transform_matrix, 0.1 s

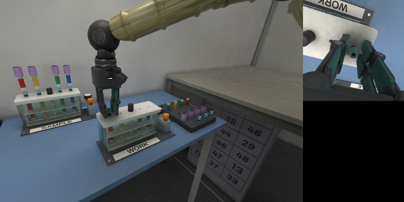R 703 91 1015, -1 1 -100, -2 100 1, 26. Camera 272 218 1244, 74 -53 -40, -56 -83 6
matrix: -1.000 -0.017 -0.006 0.703 -0.017 1.000 0.010 0.091 0.006 0.010 -1.000 1.015; gripper: 0.026

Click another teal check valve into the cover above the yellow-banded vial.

matrix: -1.000 -0.017 -0.006 0.702 -0.017 1.000 0.010 0.088 0.006 0.010 -1.000 1.043
